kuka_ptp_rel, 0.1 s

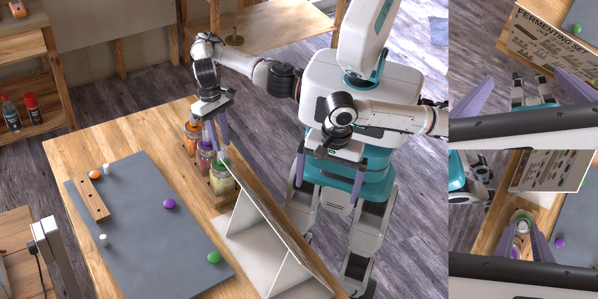R joints 96 108 -70 135 -63 98 -36, 252 -359 225, 10 24 -97, 92 -38 0, 29. L joints 128 9 -97 71 -54 102 -117, 440 18 375, 0 0 -100, 0 -100 0, 128. Torso joints 406. Base. Camera 1362 165 1374, -66 -30 -69, -41 91 -1

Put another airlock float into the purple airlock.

R: GRIP(35.5)
